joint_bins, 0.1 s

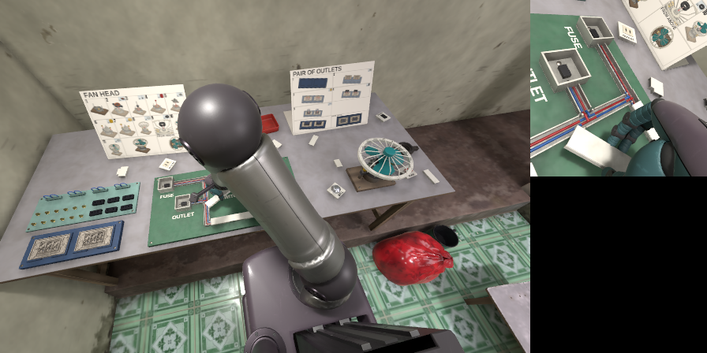R joints -47 37 -16 120 -46 -9 54, 424 242 893, -10 -7 -99, 86 49 -12, 22, tips 15 27 124, 25 63 126, 6 65 125, -10 43 56, -22 42 51. Torso joints 734. Base. Camera 10 142 1607, 54 -11 -83, -20 -98 0

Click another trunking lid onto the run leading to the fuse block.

132 129 136 120 131 140 131 18 128 128 128 128 128 128 128 128 128 128 128 128 128 128 128 128 128 128 128
